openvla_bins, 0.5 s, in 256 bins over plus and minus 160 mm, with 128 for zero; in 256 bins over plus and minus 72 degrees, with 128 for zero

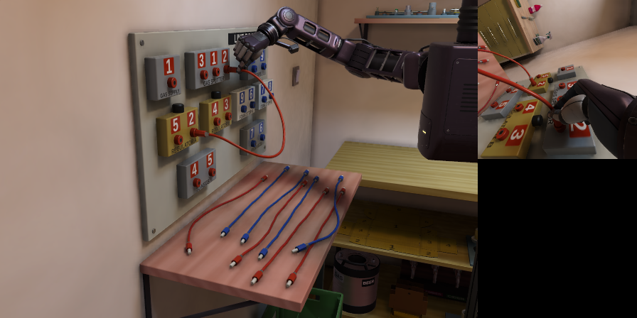R 1 -247 1227, -57 78 25, -37 2 -93, 0, tips 16 35 105, 14 42 105, 6 38 52, -8 36 47, -18 36 42. Base. Camera 547, 0 -95 -30

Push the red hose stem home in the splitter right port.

128 128 128 128 128 128 27 126 103 135 123 154 136 128 127 135 128 127 134 128 127 132 128 128 128
